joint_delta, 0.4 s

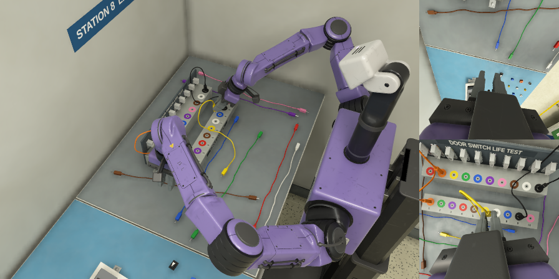R joints 135 51 50 116 -71 -66 60, 545 -190 148, 48 10 -87, 32 -94 7, 11. L joints 137 42 57 94 -28 -111 -11, 519 238 232, 7 11 -99, -100 -2 -7, 21. Torso joints 699. Base. Camera 149 740 1149, 27 -59 -76, -91 -42 0

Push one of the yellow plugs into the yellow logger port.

R455495470537325607632489 L500500500501500500500500 B500500500
